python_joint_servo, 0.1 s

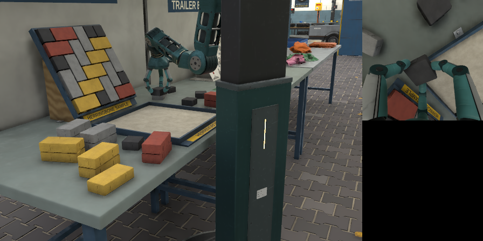R joints -17 4 112 -32 -90 -134, 433 46 87, -1 -1 -100, -80 61 0, 56, tips 0 -39 152, 25 15 151, -35 20 152. Torso joints 787. Base. Camera -945 791 414, 81 -50 -29, -53 -85 -2
arm.servo_j([-0.293, 0.076, 1.951, -0.552, -1.574, -2.332])
arm.gripper.move(0.056)
arm.move_thumb(0.000, -0.039, 0.152)
arm.move_index(0.025, 0.015, 0.151)
arm.move_middle(-0.035, 0.020, 0.152)
torso.move(0.787)
base.move(0.000, 0.000, 0.000)

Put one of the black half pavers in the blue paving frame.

arm.servo_j([-0.408, 0.070, 1.938, -0.563, -1.570, -2.289])
arm.gripper.move(0.041)
arm.move_thumb(0.000, -0.009, 0.141)
arm.move_index(0.000, 0.002, 0.138)
arm.move_middle(0.000, -0.004, 0.134)
